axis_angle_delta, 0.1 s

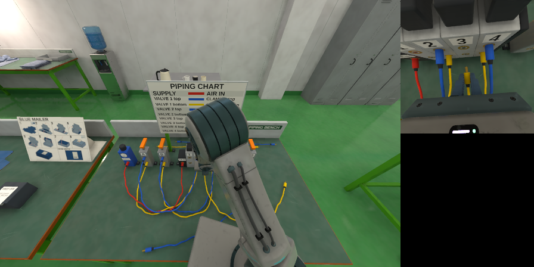R 418 264 73, 34 10 -93, 26 -96 -1, 13. Base. Camera 3 173 764, 70 20 -68, 27 -96 0

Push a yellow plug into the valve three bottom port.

position: 0.6 0.0 -1.3; rotation: 0.04 -0.86 -0.51 0.3; gripper: 0.0
base: 0.0 0.0 0.0
